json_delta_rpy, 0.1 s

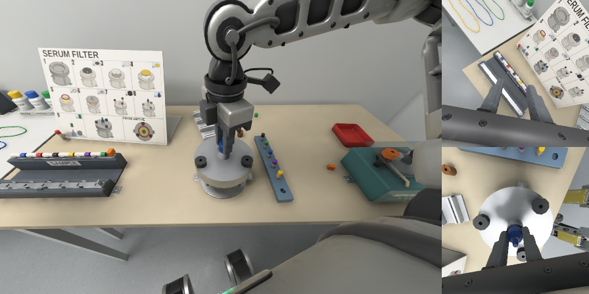R 339 -127 143, 0 1 -100, -99 -11 0, 24. L 460 312 315, 56 12 -82, 32 -94 8, 40. Base. Head -22 46. Camera 114 -30 384, 65 -26 -72, -37 -93 0

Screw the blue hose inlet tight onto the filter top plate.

{"right": {"grip": 0.00}}
